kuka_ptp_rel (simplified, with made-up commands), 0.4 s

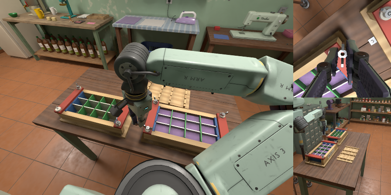R joints 54 110 -59 142 -53 92 -50, 448 110 164, 0 -1 -100, 58 81 -1, 12. Torso joints 620. Base. Camera 232 21 549, 65 18 -74, 27 -96 0

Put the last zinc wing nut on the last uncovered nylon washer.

PTP_REL {A1 -22.65, A2 -0.51, A3 -6.35, A4 -8.69, A5 -5.35, A6 1.47, A7 13.00}
GRIP(6.6)
